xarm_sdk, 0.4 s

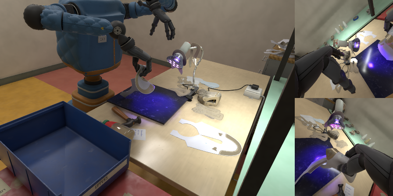R 579 -243 205, 1 5 -100, 83 56 4, 0, tips 25 38 123, 24 55 122, 6 47 117, -13 45 112. L 497 43 325, 0 0 -100, -100 0 0, 96, tips 17 13 122, 29 -106 123, 6 -107 125, -18 -107 121. Camera 1070 -992 562, -45 76 -47, 83 55 9
right.set_servo_cartesian([578.9, -242.6, 204.5, 177.7, -2.0, 124.2])
right.set_gripper_position(0)
right.move_thumb(24.9, 37.6, 123.4)
right.move_index(24.3, 55.0, 121.8)
right.move_middle(5.6, 47.4, 116.8)
right.move_ring(-12.6, 44.8, 111.9)
left.set_servo_cartesian([496.9, 42.8, 325.4, 179.9, 0.1, -90.0])
left.set_gripper_position(850)
left.move_thumb(16.9, 12.6, 122.0)
left.move_index(29.1, -106.0, 123.5)
left.move_middle(5.6, -106.9, 124.6)
left.move_ring(-18.0, -107.0, 121.0)

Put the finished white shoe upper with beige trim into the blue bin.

right.set_servo_cartesian([583.1, -317.4, 263.1, 177.4, 2.7, 121.9])
right.set_gripper_position(3)
right.move_thumb(25.2, 46.7, 120.3)
right.move_index(23.6, 44.7, 117.0)
right.move_middle(5.6, 46.1, 115.8)
right.move_ring(-12.5, 45.3, 112.1)
left.set_servo_cartesian([497.0, 42.9, 324.8, 179.9, 0.1, -90.0])
